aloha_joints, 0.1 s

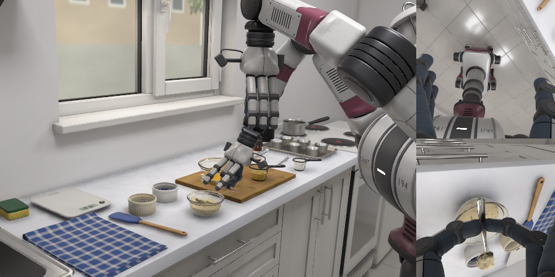R joints 153 4 -37 126 -101 33 26, 455 -410 100, 40 11 -91, 57 75 34, 1, tips 0 -13 128, 23 95 136, 0 5 132, -23 90 138. L joints 135 0 89 64 128 106 -21, 456 -62 394, 0 0 -100, 0 -100 0, 126, tips 0 76 145, 23 -74 147, 0 -74 147, -23 -74 147. Torso joints 224. Camera 674 878 562, -12 -97 -23, -99 11 4
[2.351, -0.002, 1.557, 1.113, 2.234, 1.850, -0.363, 1.00, 0.000, 0.076, 0.145, 0.023, -0.074, 0.147, 0.000, -0.074, 0.147, -0.023, -0.074, 0.147, 2.663, 0.073, -0.639, 2.201, -1.766, 0.580, 0.462, 0.00, 0.000, -0.013, 0.128, 0.023, 0.095, 0.136, 0.000, 0.005, 0.132, -0.023, 0.090, 0.138, 0.224]

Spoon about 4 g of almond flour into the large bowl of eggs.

[2.352, -0.003, 1.558, 1.112, 2.234, 1.850, -0.363, 1.00, 0.000, 0.076, 0.145, 0.023, -0.074, 0.147, 0.000, -0.074, 0.147, -0.023, -0.074, 0.147, 2.688, 0.067, -0.673, 2.218, -1.729, 0.566, 0.524, 0.00, 0.000, -0.011, 0.127, 0.023, 0.095, 0.136, 0.000, 0.001, 0.129, -0.023, 0.090, 0.138, 0.224]
